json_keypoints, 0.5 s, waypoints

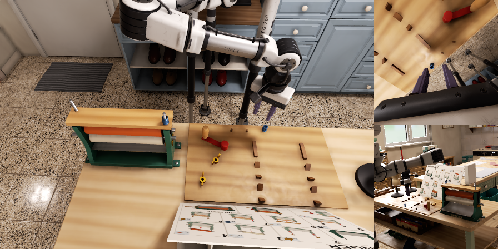R 499 243 119, 0 -1 -100, -21 -98 1, 34. Base. Camera 1031 214 707, -55 -25 -80, -38 92 -2
{"arm": {"points": [499.6, 243.7, 239.1, 505.0, 269.2, 118.9, 493.6, 216.7, 119.3]}, "base": [0.0, 0.0, 0.000]}

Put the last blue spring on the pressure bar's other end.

{"arm": {"points": [477.3, 268.2, 185.9, 482.6, 294.8, 66.0, 471.8, 242.1, 65.9]}, "base": [0.0, 0.2, 0.000]}
